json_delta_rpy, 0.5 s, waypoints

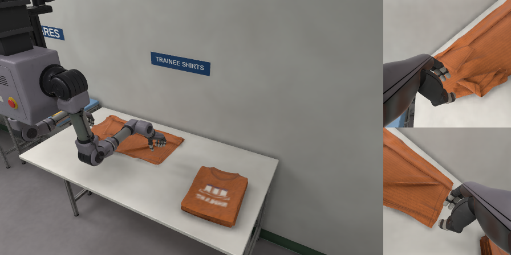R 484 -272 927, 0 -1 -100, 100 0 0, 36, tips 15 21 124, 23 72 126, 5 72 125, -13 73 121, -34 73 109. L 464 244 927, 0 0 -100, -100 0 0, 40, tips 14 -20 124, 23 -74 126, 5 -74 125, -13 -75 122, -34 -75 109. Base. Camera -598 -1054 1900, 76 38 -53, 46 -89 2

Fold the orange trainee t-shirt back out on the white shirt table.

{"right": {"position": {"x": 5.2, "y": 1.8, "z": -45.0}, "rotation": {"roll": 0.1, "pitch": -0.9, "yaw": 0.0}, "thumb": {"thumb_x": 0.1, "thumb_y": -0.2, "thumb_z": 0.0}, "index": {"index_x": -0.3, "index_y": 0.1, "index_z": 0.0}, "middle": {"middle_x": 0.0, "middle_y": 1.0, "middle_z": 0.0}, "ring": {"ring_x": 0.4, "ring_y": 0.1, "ring_z": 0.0}, "little": {"little_x": -0.2, "little_y": 0.1, "little_z": 0.0}}, "left": {"position": {"x": -6.7, "y": -29.6, "z": -27.9}, "rotation": {"roll": 0.3, "pitch": 0.0, "yaw": -33.7}, "grip": 0.47, "thumb": {"thumb_x": 1.0, "thumb_y": 3.0, "thumb_z": 0.0}, "index": {"index_x": 0.0, "index_y": -3.0, "index_z": 0.0}, "middle": {"middle_x": 0.0, "middle_y": -3.0, "middle_z": 0.0}, "ring": {"ring_x": 0.0, "ring_y": -3.0, "ring_z": 0.0}, "little": {"little_x": -1.0, "little_y": -3.0, "little_z": 0.0}}, "base": {"forward": -0.3, "left": 0.0, "turn_left": 0.0}}
